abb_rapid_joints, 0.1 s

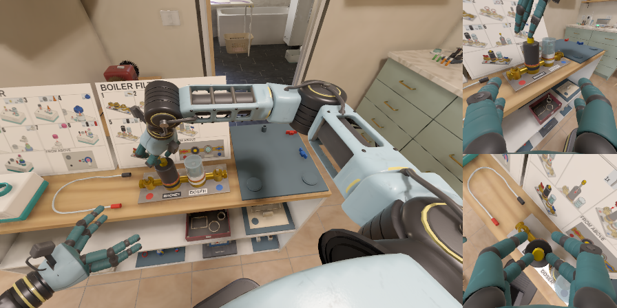R joints 87 27 -84 102 -110 76 -43, 522 -1 157, 39 23 -89, 49 -87 -2, 35, tips 18 -26 131, 19 25 131, -19 17 128, -19 -17 128. L joints -28 17 15 135 83 -67 30, 380 147 99, 50 -81 -31, -85 -52 0, 112, tips 19 66 131, 19 -66 131, -19 -66 131, -19 66 131. Torso joints 698. Base. Head -27 49. Camera 123 -35 545, 59 -30 -75, -45 -89 0
T_ROB_R: MoveAbsJ [87.1,27.4,-83.7,102.0,-110.3,75.8,-42.9], vmax, fine, tool0;
T_ROB_R: g_MoveTo 34.5;
T_ROB_R: Set_thumb [18.4,-25.6,131.0];
T_ROB_R: Set_index [18.6,25.1,131.1];
T_ROB_R: Set_middle [-18.6,17.2,127.5];
T_ROB_R: Set_ring [-18.6,-17.4,127.5];
T_ROB_L: MoveAbsJ [-28.0,16.8,15.1,135.0,82.8,-66.7,30.5], vmax, fine, tool0;
T_ROB_L: g_MoveTo 111.7;
T_ROB_L: Set_thumb [18.6,66.1,131.0];
T_ROB_L: Set_index [18.6,-66.1,131.0];
T_ROB_L: Set_middle [-18.6,-66.1,131.0];
T_ROB_L: Set_ring [-18.6,66.1,131.0];
Set_torso [698.0];
Set_base [0.0,0.0,0.0];
Set_head [-26.9,48.8];

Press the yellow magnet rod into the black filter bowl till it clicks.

T_ROB_R: MoveAbsJ [88.9,33.1,-82.1,103.4,-104.3,78.9,-52.7], vmax, fine, tool0;
T_ROB_R: g_MoveTo 34.7;
T_ROB_R: Set_thumb [18.4,-25.5,131.0];
T_ROB_R: Set_index [18.6,25.3,131.0];
T_ROB_R: Set_middle [-18.6,24.4,130.1];
T_ROB_R: Set_ring [-18.6,-23.9,130.0];
T_ROB_L: MoveAbsJ [-28.0,16.8,15.0,135.1,82.7,-66.7,30.5], vmax, fine, tool0;
Set_base [0.0,0.1,0.0];
